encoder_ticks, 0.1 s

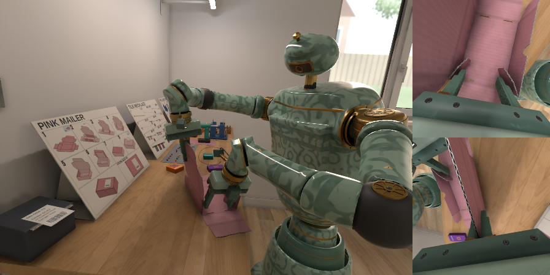R joints 111 15 -87 78 146 -123 15, 538 -50 137, -16 0 -99, 99 3 -16, 1. L joints 86 43 -82 122 97 -80 13, 462 72 27, 13 -41 -90, -99 -6 -11, 68. Torso joints 203. Base. Camera 684 625 377, -29 -93 -24, -96 29 5
3307,2217,1053,2935,3708,648,2222,1,3027,2534,1117,3435,3147,1133,2197,68,203,0,0,2048

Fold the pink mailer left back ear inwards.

3293,2216,1052,2939,3693,657,2218,0,3032,2515,1115,3429,3143,1130,2212,68,203,0,0,2048
